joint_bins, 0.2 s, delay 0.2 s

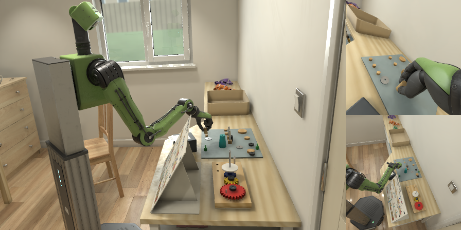R joints 17 6 97 -68 15, 602 -206 107, 16 5 -99, 96 -22 15, 9, tips 15 36 124, 23 60 125, 5 61 125, -10 42 56. Torso joints 747. Base. Camera -492 -1329 737, 58 75 -32, 77 -63 -6

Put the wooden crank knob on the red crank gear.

113 147 158 135 141 0 128 128 128 128 128 128 128 128 128 128 128 128 128 128 128 128
